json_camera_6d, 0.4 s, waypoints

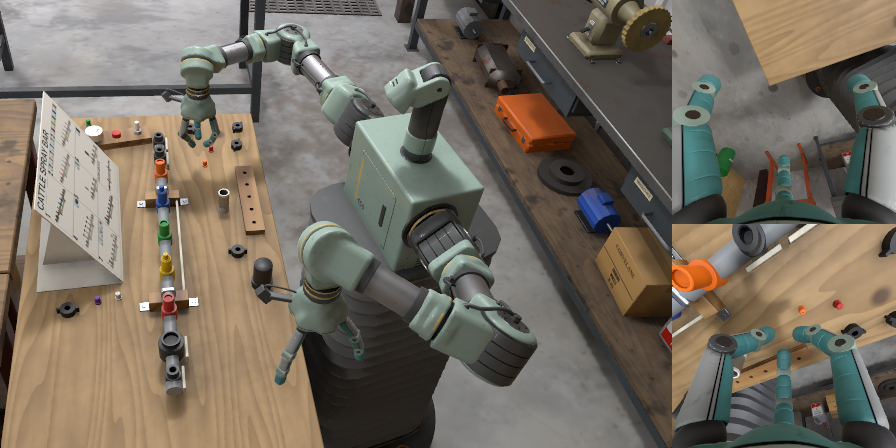R -373 -229 1805, -12 70 70, 72 -42 55, 25, tips 0 -21 146, 17 10 147, -18 10 147. L -41 206 1125, -13 70 70, -39 -69 61, 142, tips 0 82 147, 71 -41 147, -71 -41 147. Base. Camera 2154, 13 -70 -70
{"right": {"position": [-0.373, -0.229, 1.805], "rotation": [-0.686, -0.571, 0.451, 0.717, -0.424, 0.553], "gripper": 0.025, "thumb": [0.000, -0.021, 0.146], "index": [0.017, 0.010, 0.147], "middle": [-0.018, 0.010, 0.147]}, "left": {"position": [-0.041, 0.206, 1.125], "rotation": [-0.912, 0.196, -0.360, -0.390, -0.686, 0.614], "gripper": 0.142, "thumb": [0.000, 0.082, 0.147], "index": [0.071, -0.041, 0.147], "middle": [-0.071, -0.041, 0.147]}, "base": [0.000, 0.000, 0.000]}

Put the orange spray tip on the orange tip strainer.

{"right": {"position": [-0.371, -0.202, 1.878], "rotation": [-0.691, -0.572, 0.442, 0.711, -0.427, 0.559], "gripper": 0.025, "thumb": [0.000, -0.021, 0.146], "index": [0.017, 0.010, 0.147], "middle": [-0.018, 0.010, 0.146]}, "left": {"position": [-0.041, 0.206, 1.126], "rotation": [-0.912, 0.197, -0.360, -0.390, -0.686, 0.614], "gripper": 0.142, "thumb": [0.000, 0.082, 0.147], "index": [0.071, -0.041, 0.147], "middle": [-0.071, -0.041, 0.147]}, "base": [0.000, 0.000, 0.000]}
